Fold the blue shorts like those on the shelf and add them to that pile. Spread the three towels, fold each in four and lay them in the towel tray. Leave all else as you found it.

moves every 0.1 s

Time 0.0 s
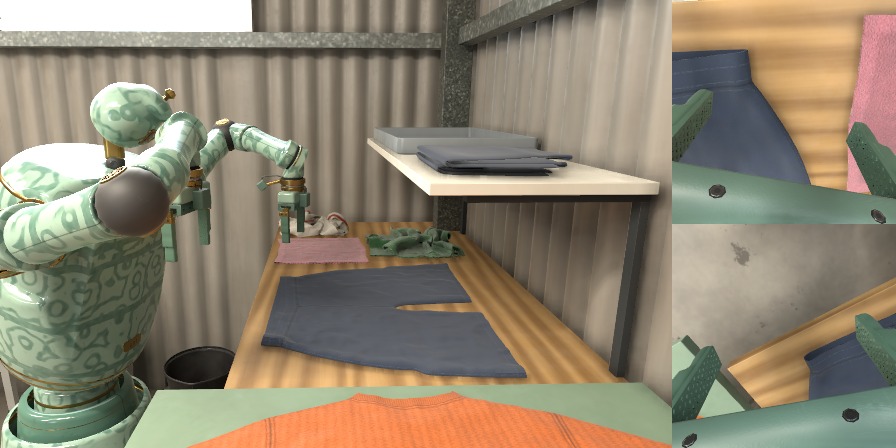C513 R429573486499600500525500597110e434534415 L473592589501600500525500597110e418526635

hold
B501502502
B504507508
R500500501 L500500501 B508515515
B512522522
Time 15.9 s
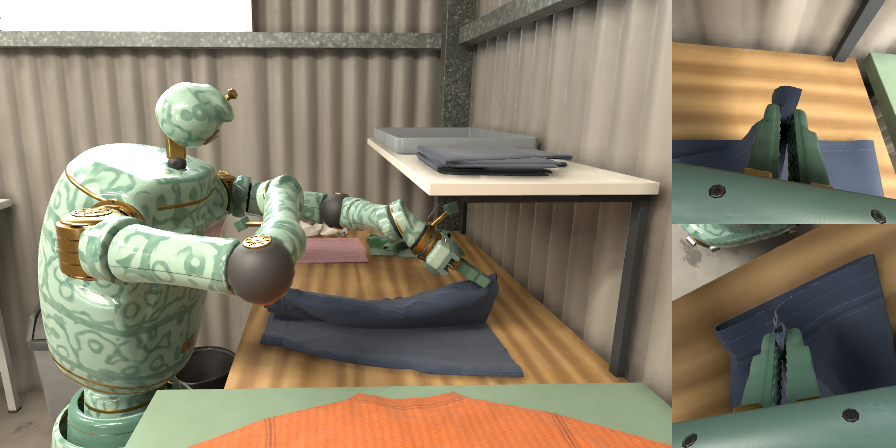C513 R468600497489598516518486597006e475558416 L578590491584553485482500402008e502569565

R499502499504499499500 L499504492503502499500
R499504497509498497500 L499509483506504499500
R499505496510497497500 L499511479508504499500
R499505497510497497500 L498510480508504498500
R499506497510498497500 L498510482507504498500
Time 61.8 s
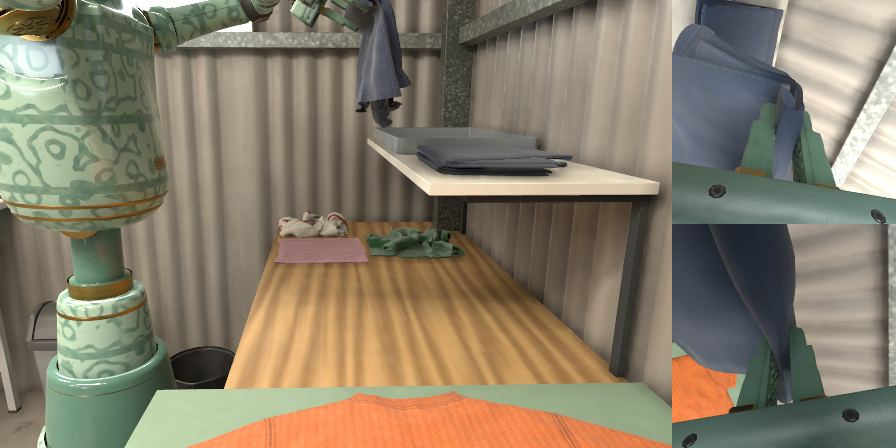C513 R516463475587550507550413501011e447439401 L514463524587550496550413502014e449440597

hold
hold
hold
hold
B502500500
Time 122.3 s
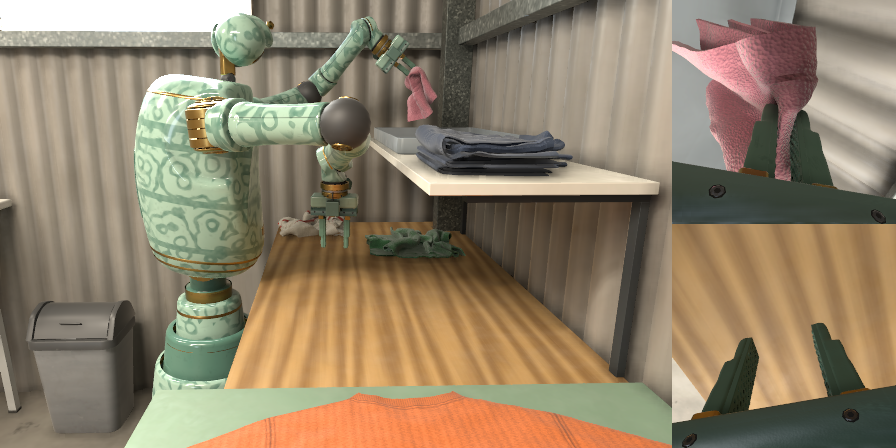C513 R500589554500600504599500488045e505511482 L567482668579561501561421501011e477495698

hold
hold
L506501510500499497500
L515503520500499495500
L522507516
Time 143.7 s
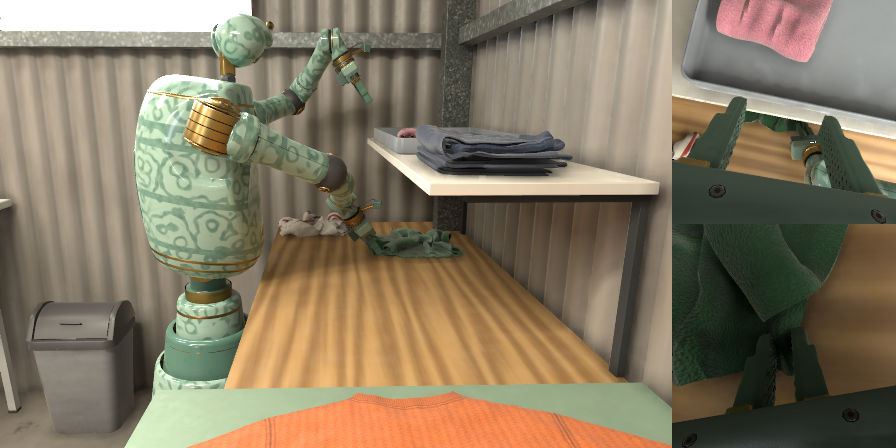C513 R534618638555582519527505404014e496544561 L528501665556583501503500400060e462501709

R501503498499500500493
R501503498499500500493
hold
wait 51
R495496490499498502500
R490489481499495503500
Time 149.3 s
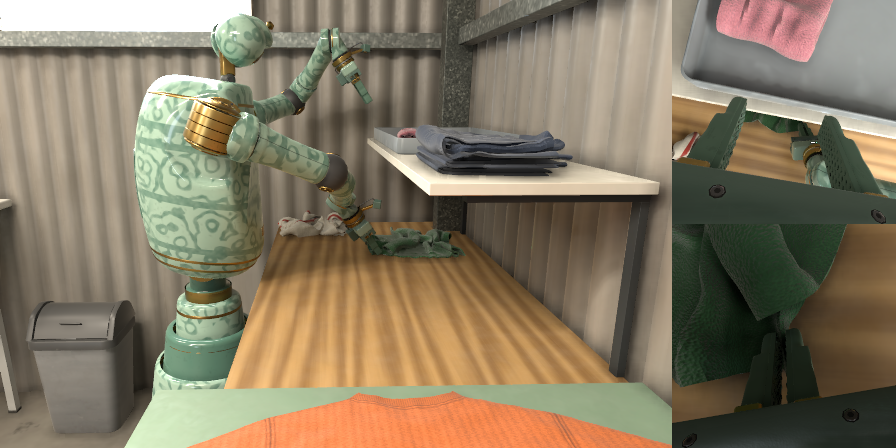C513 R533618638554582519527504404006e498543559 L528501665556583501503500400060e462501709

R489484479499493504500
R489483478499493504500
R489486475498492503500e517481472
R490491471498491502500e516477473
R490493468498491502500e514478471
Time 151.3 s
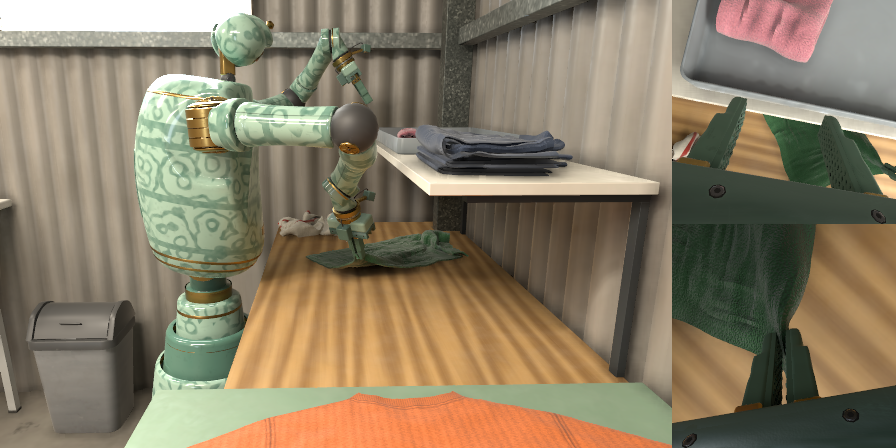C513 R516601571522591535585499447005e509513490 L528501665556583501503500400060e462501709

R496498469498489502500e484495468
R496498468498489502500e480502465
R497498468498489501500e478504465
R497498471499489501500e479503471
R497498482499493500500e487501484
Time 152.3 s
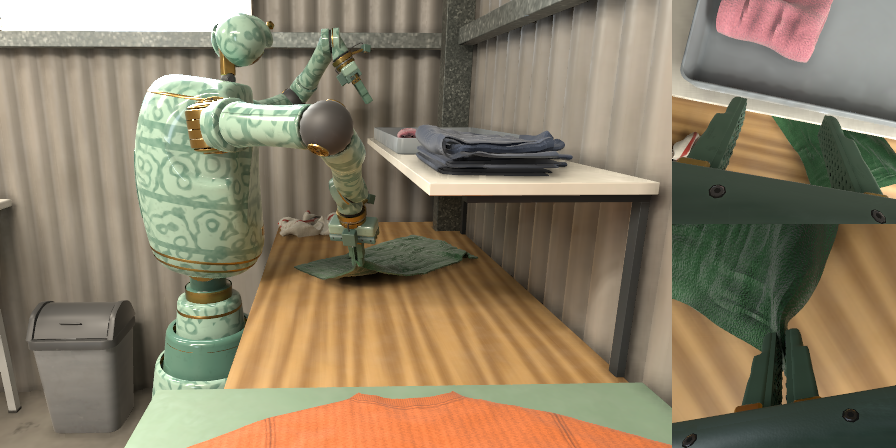C513 R515600552512593536595500468005e497513470 L528501665556583501503500400060e462501709

B494494498
B486486497
B478479495
B473473494
B469469493
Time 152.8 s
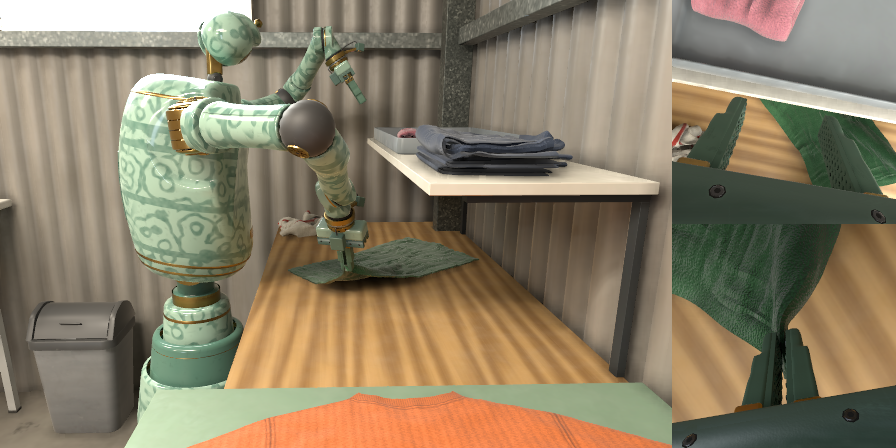C513 R508600544513593535594500467005e487513460 L522501656556583501502500400060e456501699

B466467492
B465467492
B467468492
B470470493
B475475494
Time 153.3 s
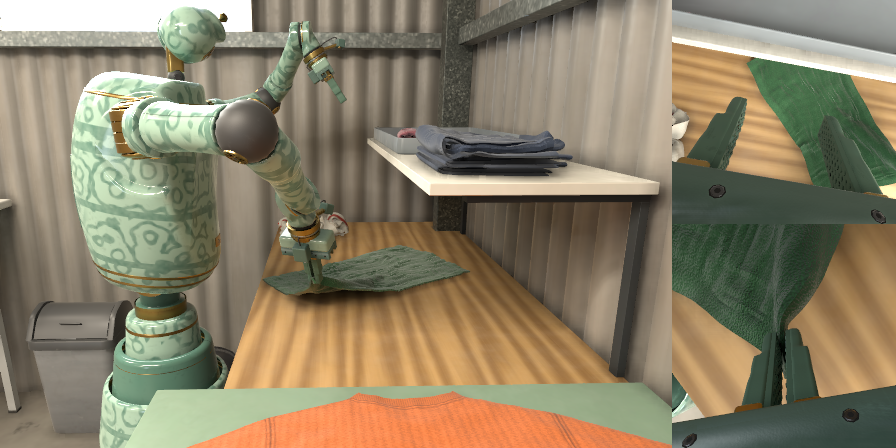C513 R488600520514593535593499464005e467513439 L506501632556583499498500400060e442501679

B481481495
B488489497
hold
hold
hold
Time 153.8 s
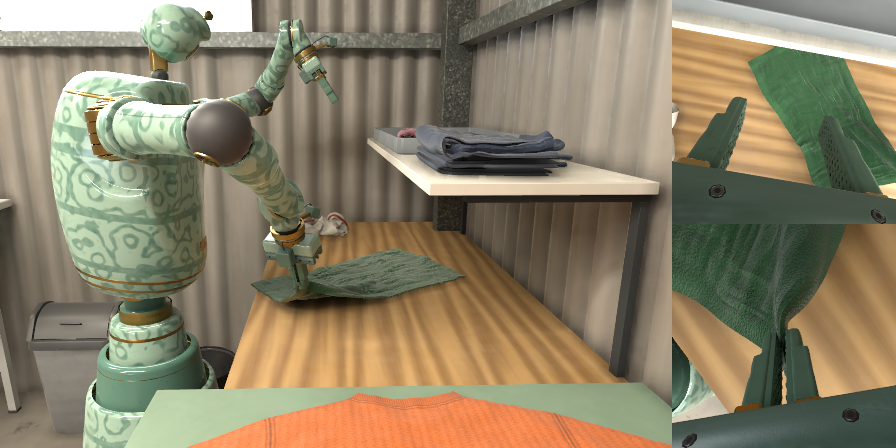C513 R483600513514593535593499463005e460513432 L502501625556583499497500400060e438501672

hold
hold
hold
hold
hold
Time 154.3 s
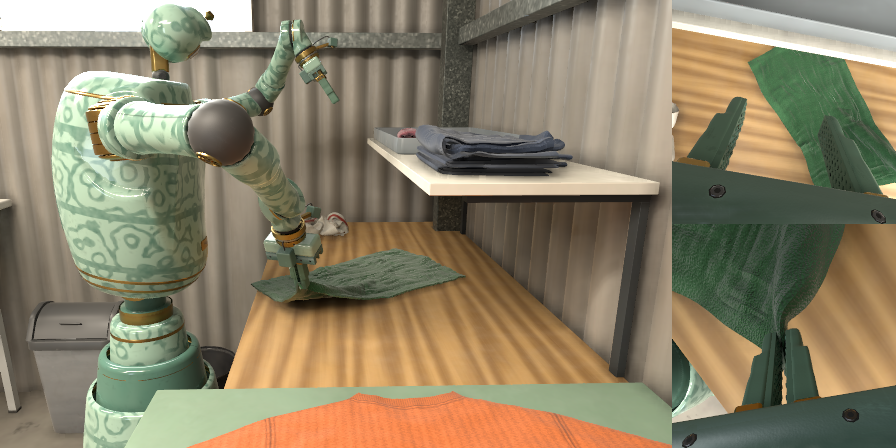C513 R483600513514593535593500463005e460513432 L502501625556583498497500400060e438501672

hold
L499502500500499500497
L498518501500497500500
L497536501500494500500
L497543502500493499500
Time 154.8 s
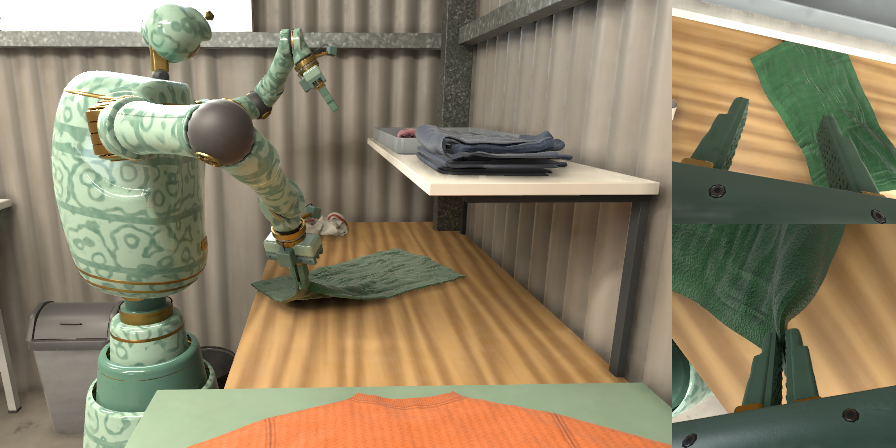C513 R483600513514593535593500463005e461513432 L501510625556583501502500400057e436505674

L497543502500493499496
L496543501500493500500
L496543501500493500497
L497543502500493499500
L498543502500492499500
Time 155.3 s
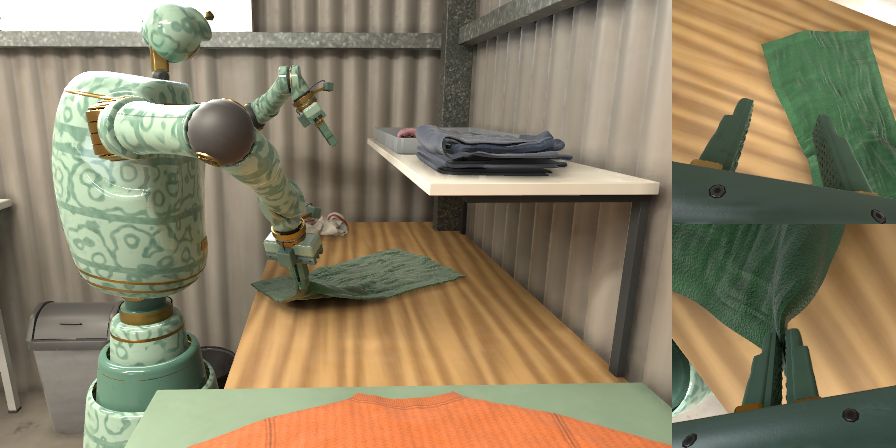C513 R483600513514593535593500463005e460513432 L500534626557582509516500401050e431515678

L501543501500492500500
L505543500500492500500
L508544499500492499500
L508544500500492499497
L508544500500491500500
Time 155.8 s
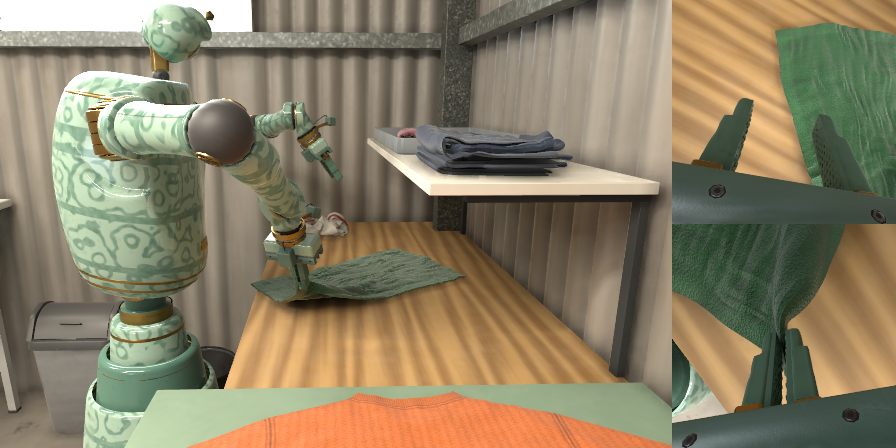C513 R483600513514593535593500463005e460513432 L503556627555581517530500404050e432525676

L508544500500491500500
L508544500500492499500
L510542500500492499500
L519536502500493499500
L528530505500494498500
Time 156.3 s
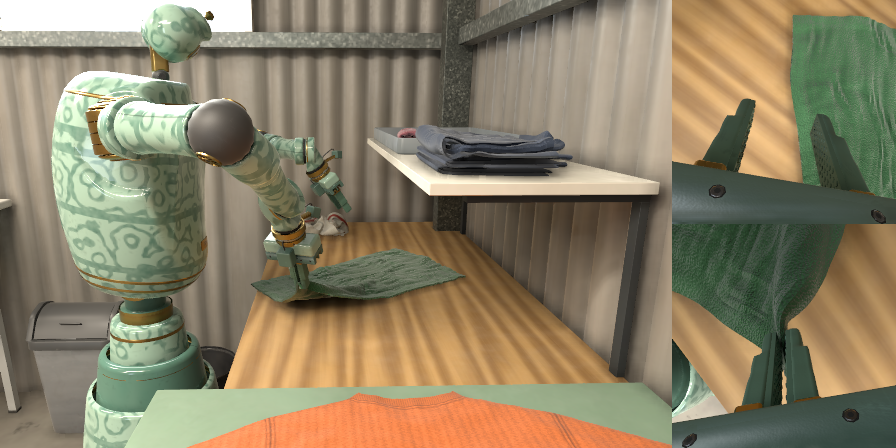C513 R483600513514593535593499463005e461513432 L510582627552581526545499411047e437536671

L533527506500495498500
L534527506499495498500
L534527506499495498500
L534526506499495498497
L535526506499495497500
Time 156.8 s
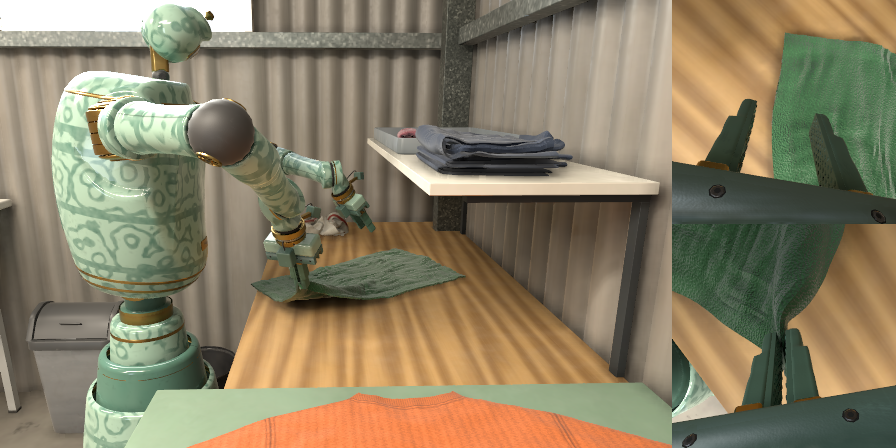C513 R483600513514593535593499463005e461513432 L528598631552580531554497416044e445545662

L534525507500495497500
L529519509
L525512511
L523508513
L522507512
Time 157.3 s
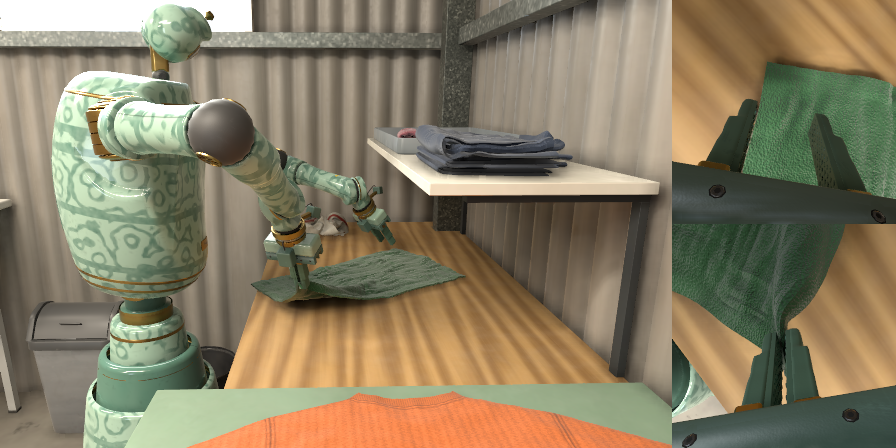C513 R483600513514593535593499463005e461513432 L543609636552579533558497419044e453549652

L514503507
hold
hold
L500498501
L501500501
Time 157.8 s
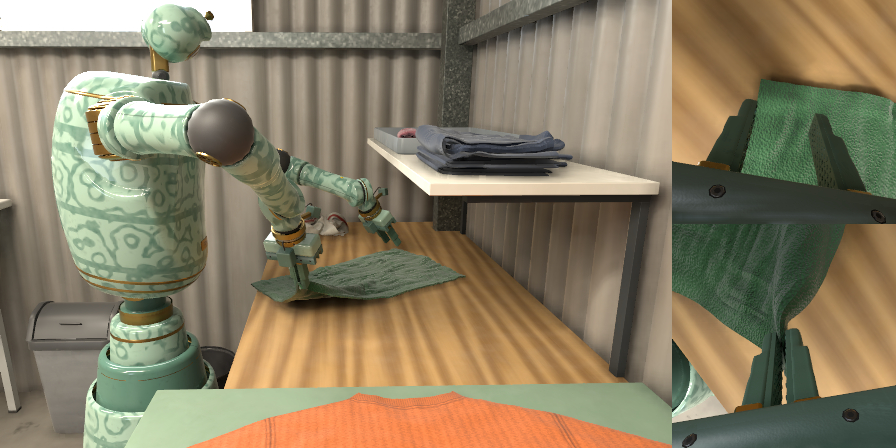C513 R483600513514593535593499463005e461513432 L546610638552579533558496418044e454549650

L503505504
L505509507
L506511509
L505511509
L503510505
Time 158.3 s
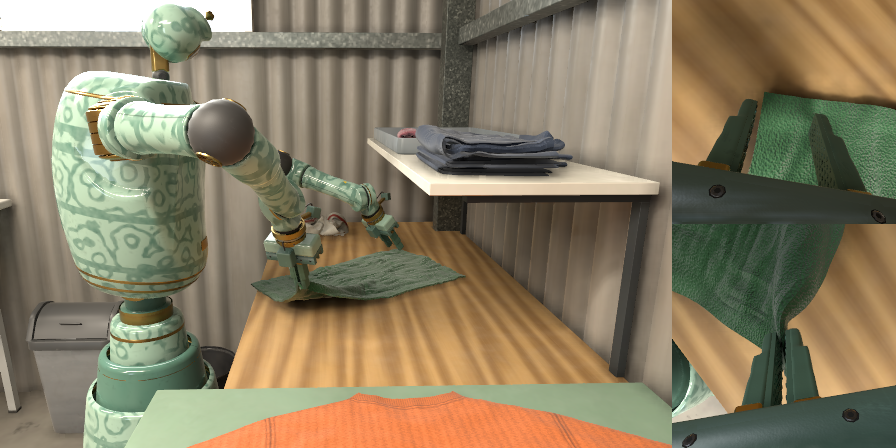C513 R483600513514593535593500463005e461513432 L549615642552579533558496418044e455550647

L501508502
L500507501
L500506500
L500504500
L499503500500499500500
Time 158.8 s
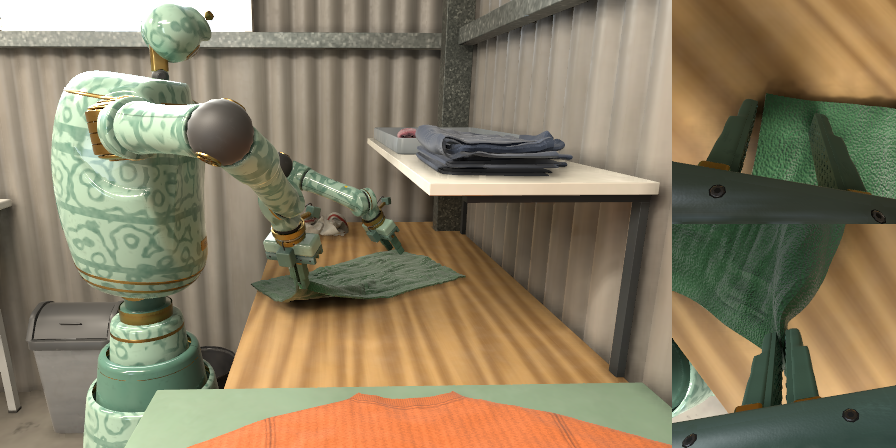C513 R483600513514593535593499463005e461513432 L550618642552578533558496418044e456551646

hold
L500503500
hold
L500503500500500501494
L501503499
L501503499500500501494
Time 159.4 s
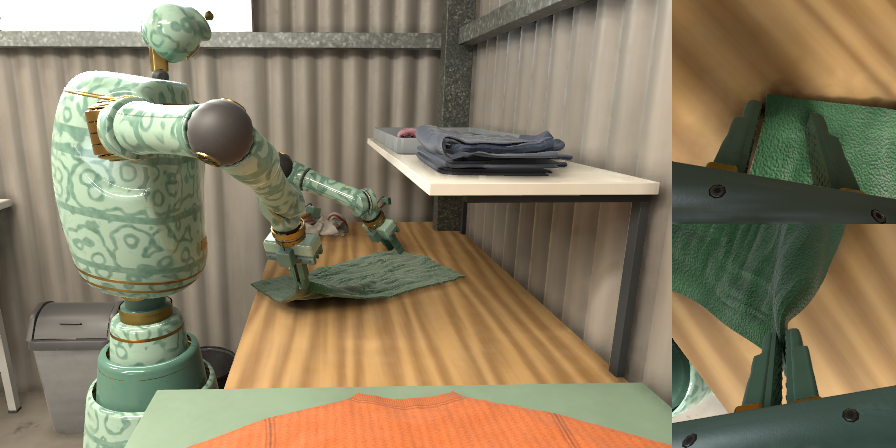C513 R483600513514593535593499463005e461513432 L550618642552578533558495419037e456551645

L501503498
L501503498500500501494
L502503497
L501503498500500501494
L501503497
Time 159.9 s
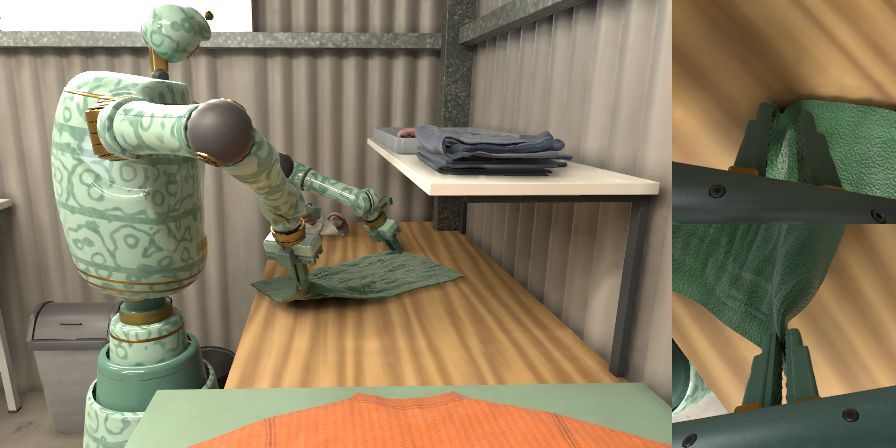C513 R483600513514593535593499463005e461513432 L551618641552579533558495419020e457551644

L501503498500500500494
L502504497
L501504498500500501493
L502504497500500501493
L501504497
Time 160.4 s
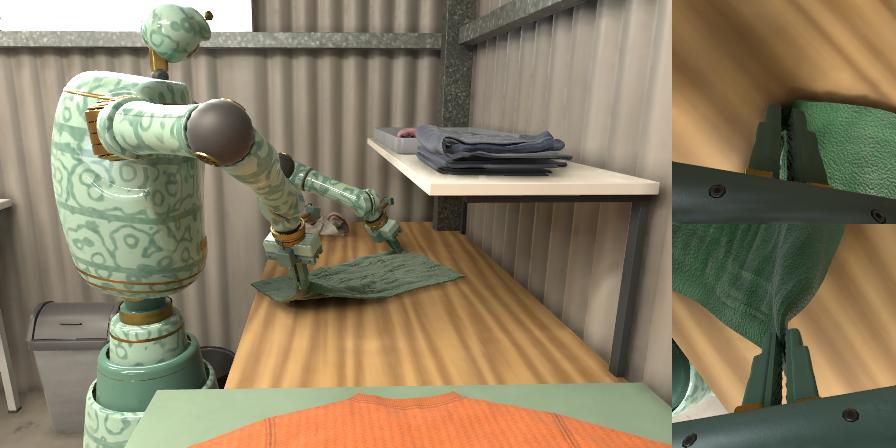C513 R483600513514593535593499463005e461513432 L552618640552578533558495419007e458551643

L501504498
hold
hold
R505502497500498500500 L492501502499498501500
R509504494499497499500e497504496 L484499504499495502500
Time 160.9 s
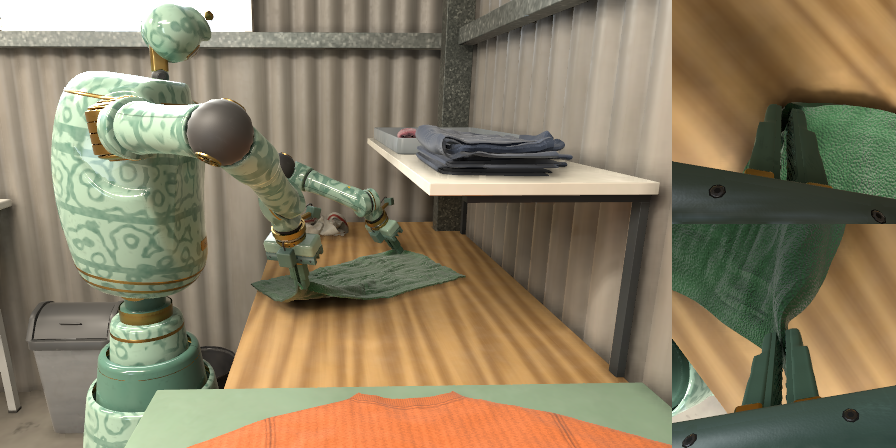C513 R483600513514593535593500464005e460513432 L551618639552579533559495420006e457551643

R510504492499496499500e497505496 L480496505499494503500e492496515
R509504492499496499500e497504497 L480494505498494503500
R510504492499496499500e498504498 L481493505498494502500
R510505492499496499500e498505498 L480494505498493502500
R511506493499496499500e499506499 L479496504498493502490
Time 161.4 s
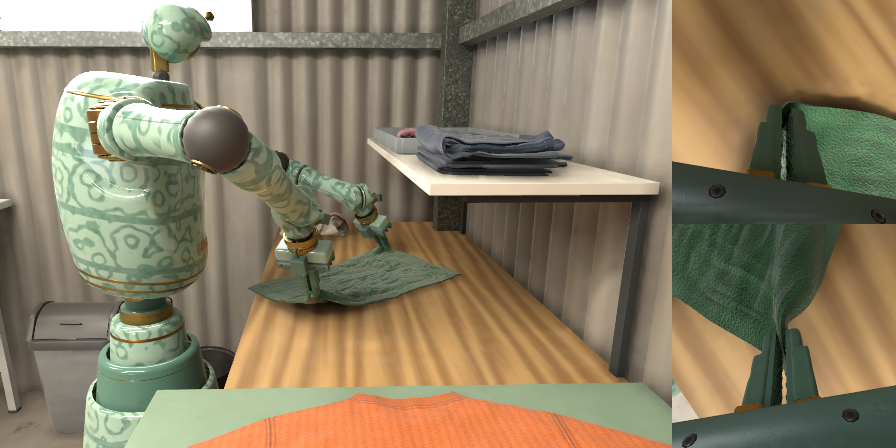C513 R489603509513593534596497471005e459515431 L540615642545582536568495427006e452550651

R512506494499497499500e500505500 L477498503498493502500
R513506495499498499500 L476500502498492502500
R514505495499498499500 L476500503498492502500
R514505494499498498500 L476500503498492503500
R514506494499498498500 L476500502498492503500
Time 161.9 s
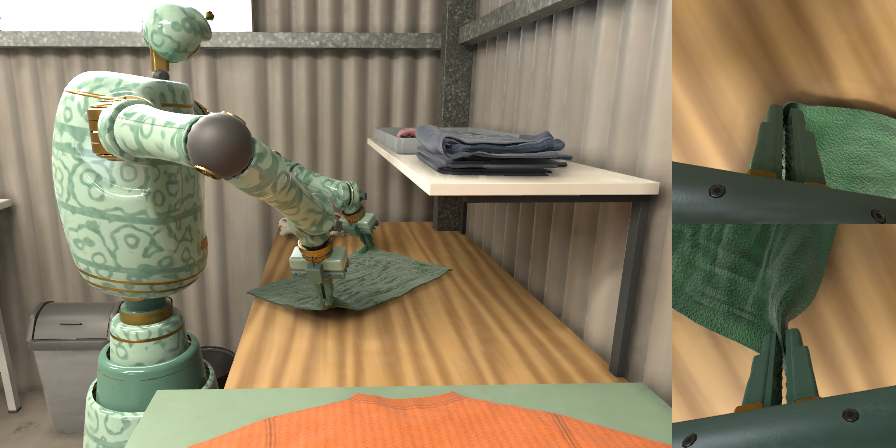C513 R497606506513593534597495476005e460517432 L528615643536585539578495438005e447550657

R514506494499498499500 L476499502498492502500
R514506495499497499500 L475500501498492502500
R515506497499497498500 L474500500498491502500
R516506498499497498500 L472500498497491502500
R516506499499497498500 L471500497497491502500
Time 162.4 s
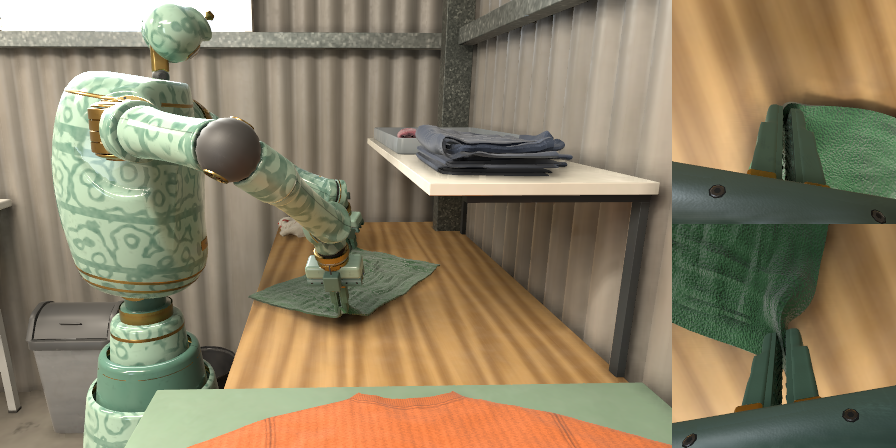C513 R504610504514593533598493481005e463519435 L515615643529587540586495450005e441550662

R516507499499498498500 L471500497497490502500
R516507499499498498500 L471500497497490502500
R517507499499497498500 L472499497497490502500
R517507499499497499500 L472500496497491502500
R516506500499497499500 L471500496497491502500
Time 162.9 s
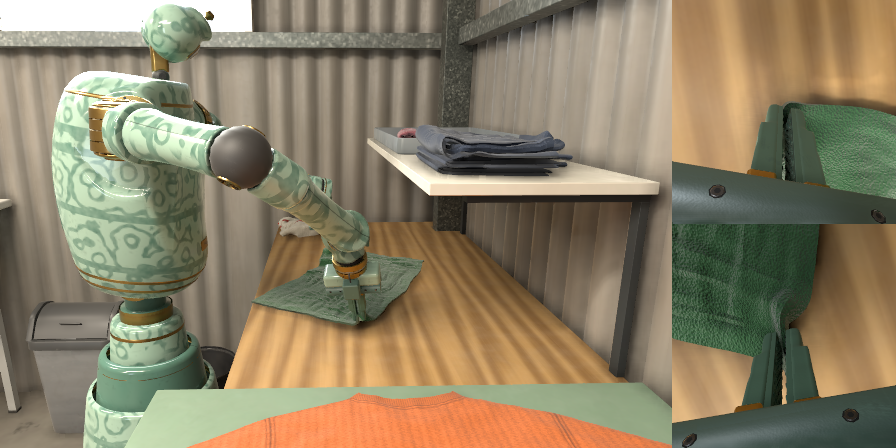C513 R514614504514594532599490487005e466523440 L498615641519590539594495467005e435548667

R516503502499497498500 L471500495497490502500
R516501503499498498500 L472501493496490501500
R516500504499498498500 L473502492496491501500
R515500504499497498500 L473502491497491501500
R515500504499497498500 L472501491497490501500
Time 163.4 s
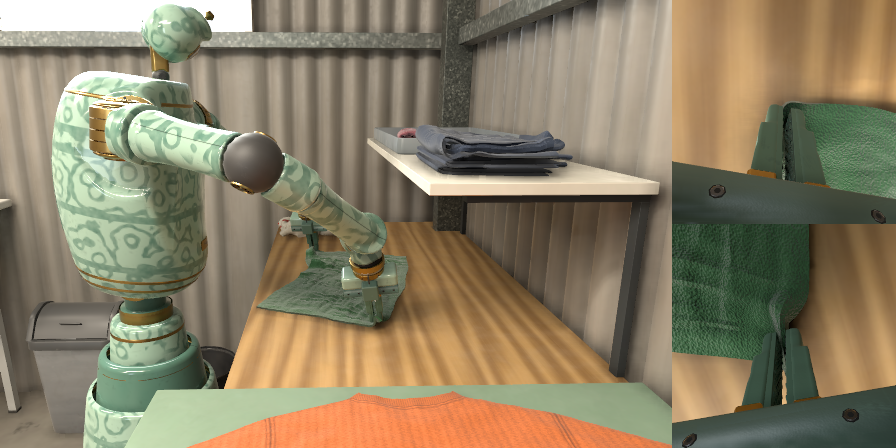C513 R523616506515594531599486492005e470525446 L483616637511593535599494485005e429547670

R515499504499497498500 L472501492497490501500
R515499505499497498500 L472501492497491501500
R514500504499497498500 L475501492497491501500
R509500503 L484501495
L494500498499498501500
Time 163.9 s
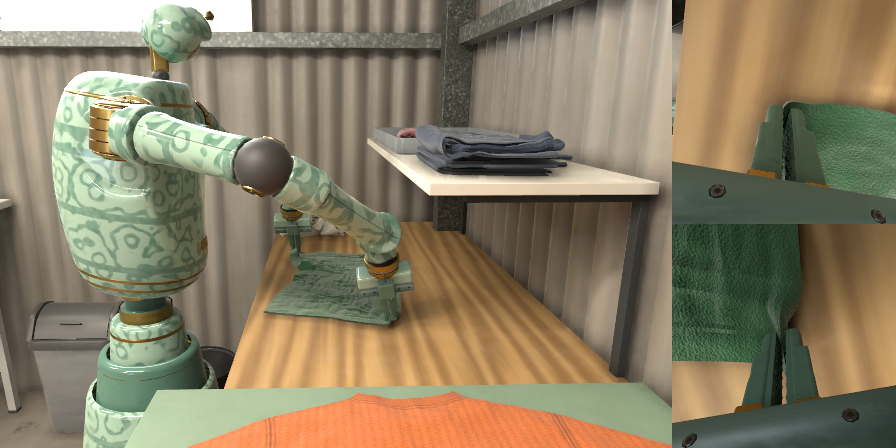C513 R531616508516594531599484497005e472527452 L470616633505595531600495500005e425546672

hold
hold
R503502499
R506505499500500500517
R507504500
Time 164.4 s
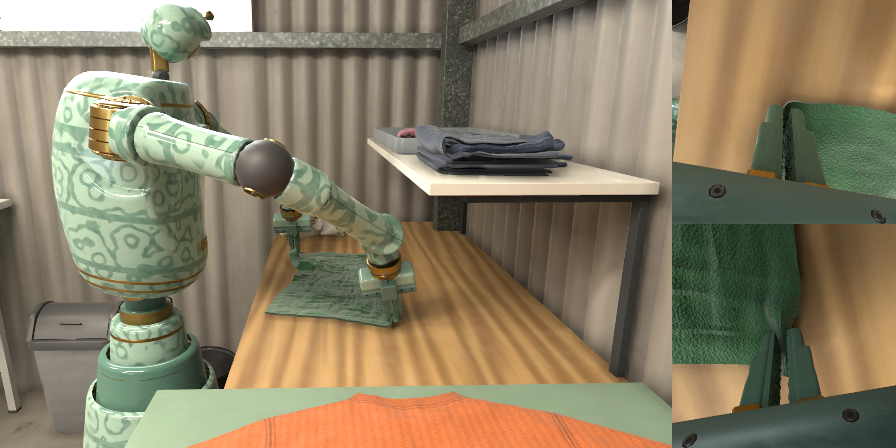C513 R532617508516594531599484497021e473528453 L470616633504595531600495500005e425546672

R508501500500500500524
R511497500
R511493500
R504479500
R494467501
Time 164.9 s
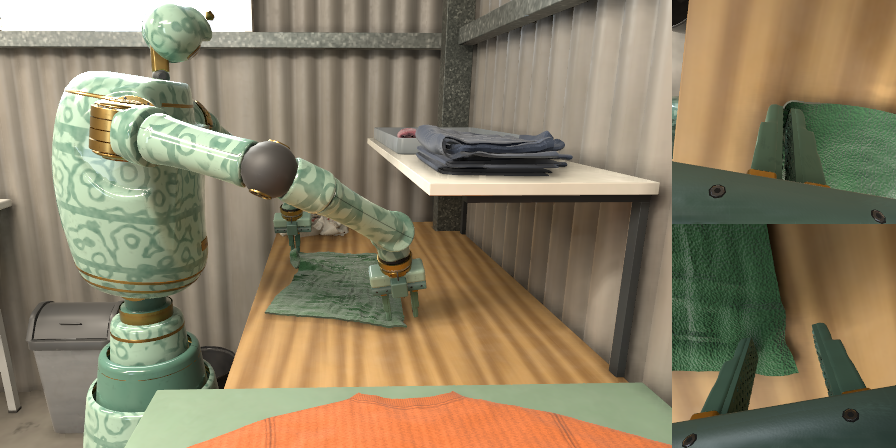C513 R537613508516594531599484497045e474527455 L470616633504595531600495500005e425546672

R478474505498501500500
R464489509496501502500e497476489
R459496511496502502500e498479493
R458496511496502502500
R457496510496501503500
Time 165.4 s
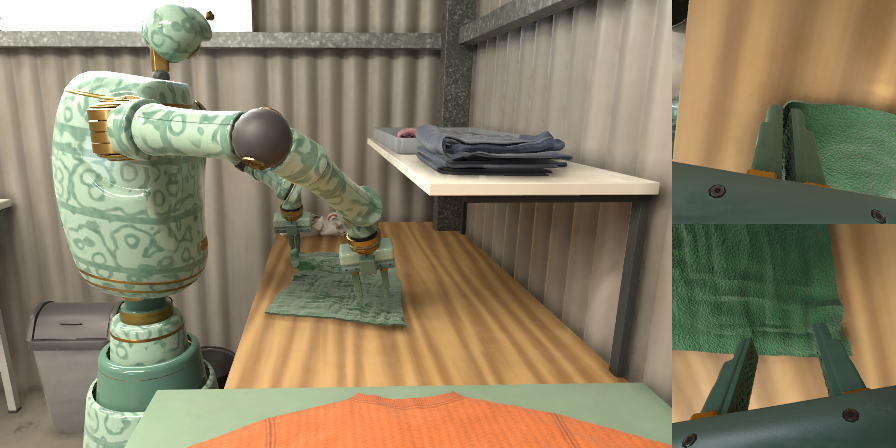C513 R519605512516596525599485496045e472515449 L470616633504595531600495500005e425546672

R457496511495501503500
R457496511495501503500
R458496511496501502500
R458496511496502502500
R458497511496502503500
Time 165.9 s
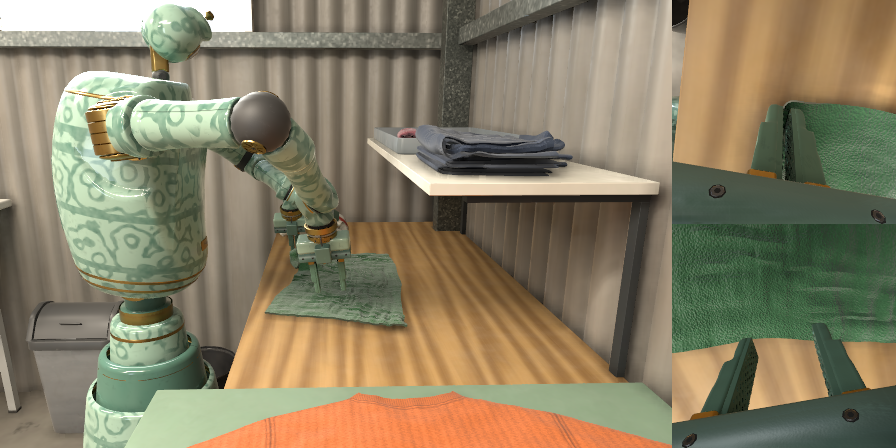C513 R498603517513598517599488495045e472509450 L470616633504595531600495500005e425546672

R459503510496502503500
R461510510496503502500e508504516
R462513509496504502500
R462513509496504503500
R462513509497504503500
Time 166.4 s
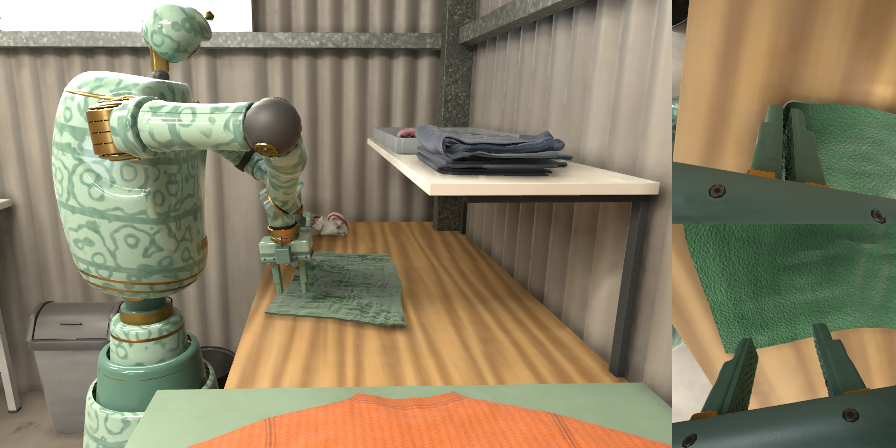C513 R474608522509599507599492489045e476513458 L470616633504595531600495500005e425546672

R465512509497504502500
R478507505
R492502502
hold
hold
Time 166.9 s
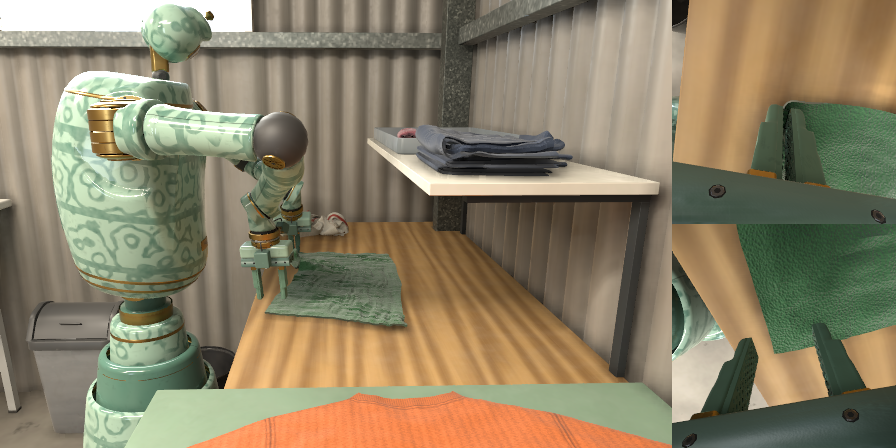C513 R464611524508600504599493485045e478517463 L470616633504595531600495500005e425546672

R502504499
R504508499
R504509499
R504509499
R503509500
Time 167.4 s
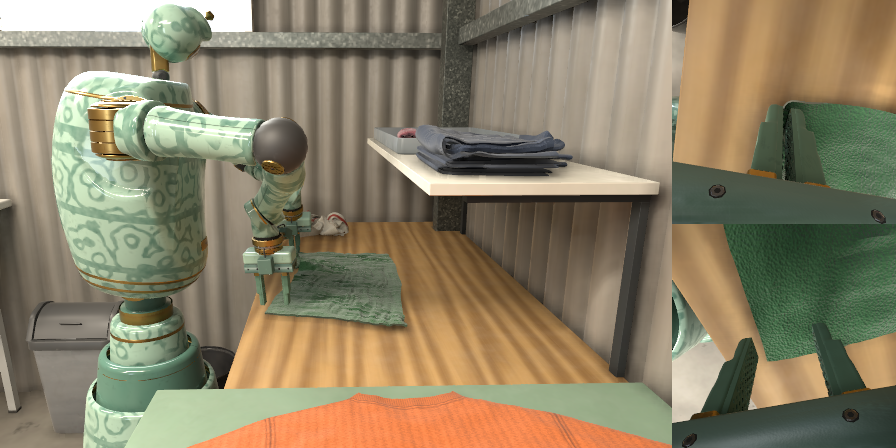C513 R466615524508600504599493485045e478520463 L470616633504595531600495500005e425546672

R500509500
R499509500
R500507500
R500504500
R499502500500500500497
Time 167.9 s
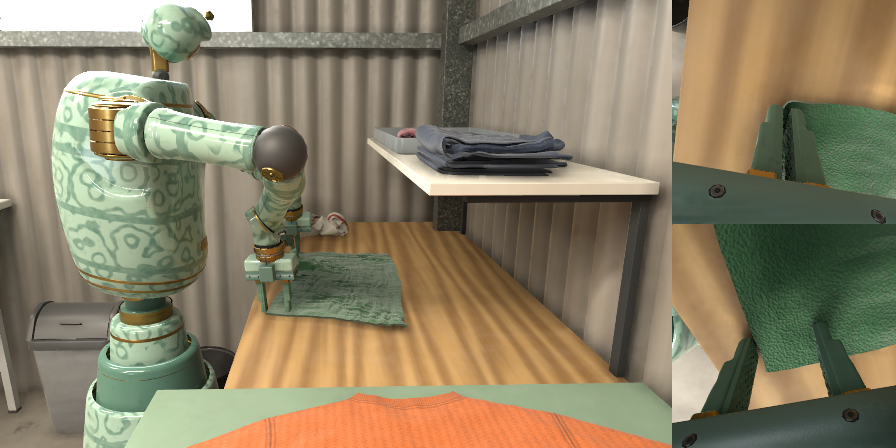C513 R466619524508600504599493485045e478523464 L470616633504595531600495500005e425546672

hold
hold
hold
hold
R501501499500500500495
R502501499500500500490
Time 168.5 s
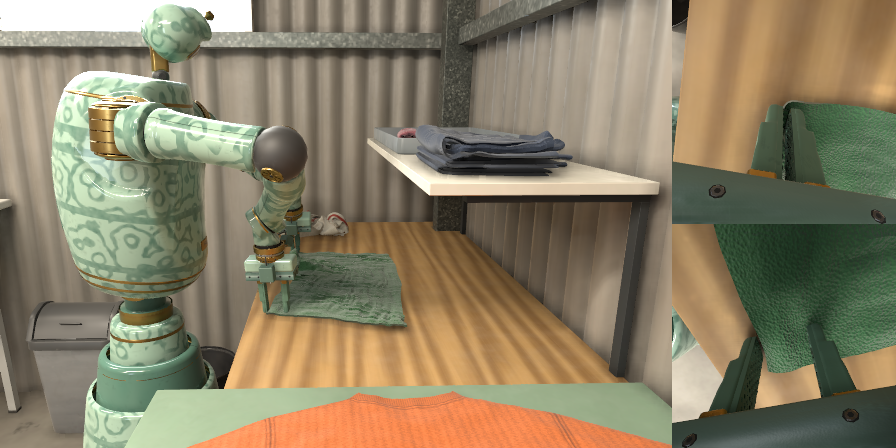C513 R467619524508600504599493486032e478523464 L470616633504595531600495500005e425546672

R503501499
R503500499500501500493
R504500499
R503501499500500500494
R503501499
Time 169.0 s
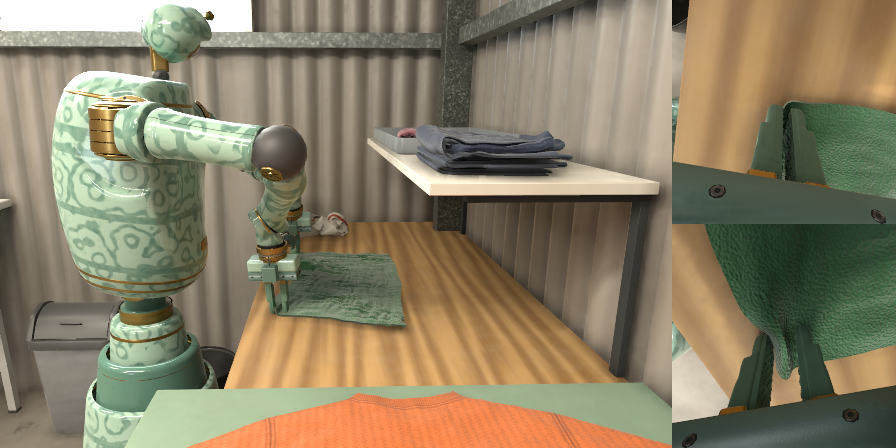C513 R468619524508600504599493485019e477523463 L470616633504595531600495500005e425546672

R503501499500500500494e501497502
R504501499
R503501499500500500493
R503501499500500500493
R503501499
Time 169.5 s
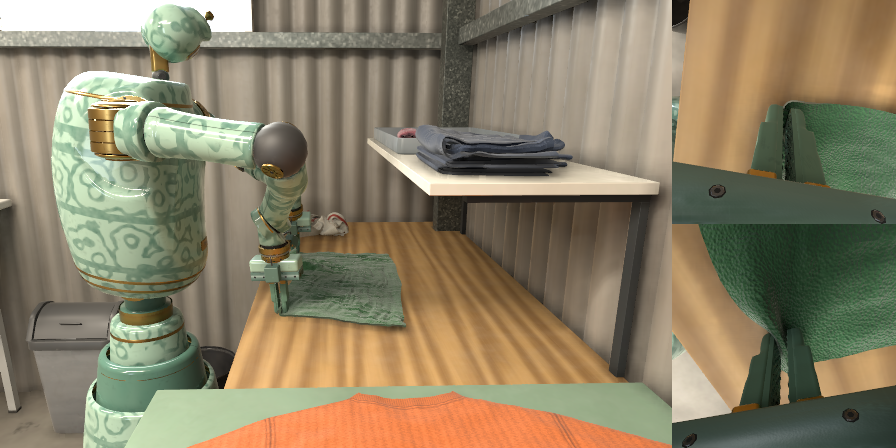C513 R470619524508600504599493485007e478521464 L470616633504595531600495500005e425546672

hold
R502501500
hold
hold
hold
R500498495500499500500 L500498500497499499500
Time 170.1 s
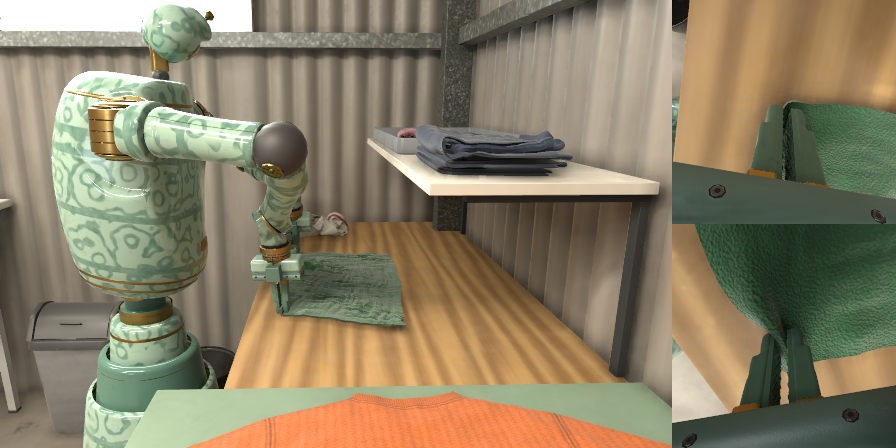C513 R470619524508600504599493485007e478521464 L470616633504595531600495500005e425546672

R500494491500497500500 L500497500495499499500
R500492490500496500500 L499496499494499499500
R500491490500496500500 L499496499494499499500
R501490490500496500500 L500496499494499499500
R500491490500496500490 L499496499494500499500
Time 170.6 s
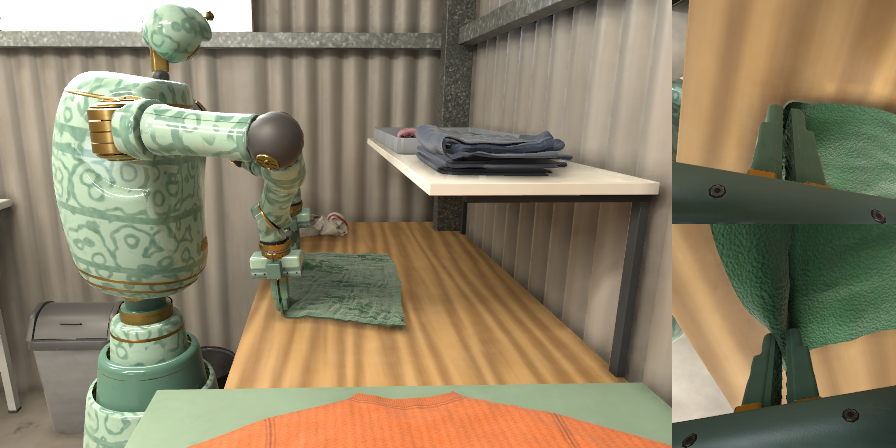C513 R471615519508600505599493492006e476517458 L470615632506598521600493502005e422543675

R499496488500496500500 L498499499495500499500
R497501486500496500500e493503485 L498502498496500500500
R497503485500496500500e491507481 L497503498497500500500
R497504485499496500500e492506484 L497504497497500500500
R497503486499496500500e492505485 L497504497497500500500
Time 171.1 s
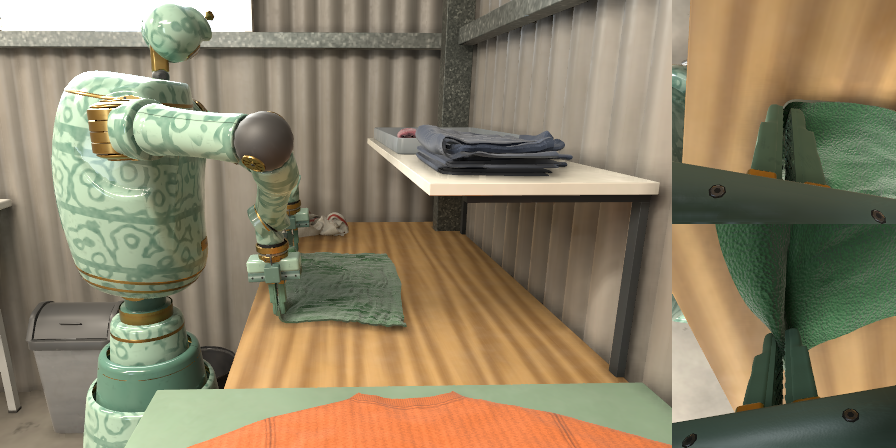C513 R470615512507600505600493499004e473517450 L469615632507599514600493502005e419541677

R497503487500497500500e490507483 L497503498497500500500
R498502491500498500500e493505488 L498502499
hold
hold
hold
